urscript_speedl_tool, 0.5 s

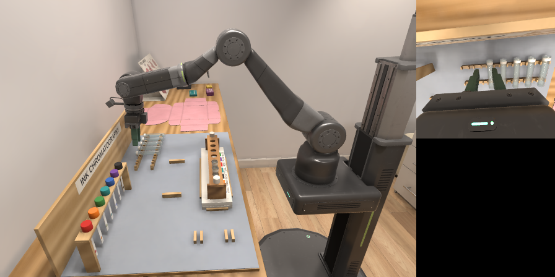R -290 442 861, -8 100 -4, -3 4 100, 29. Base. Camera 539, -1 46 89, 100 3 0

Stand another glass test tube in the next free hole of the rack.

speedl(in_tool([0.021, 0.023, 0.057, -0.07, -0.14, 0.01]), a=5)
rq_move(188)
set_base([0.000, 0.000, 0.000])
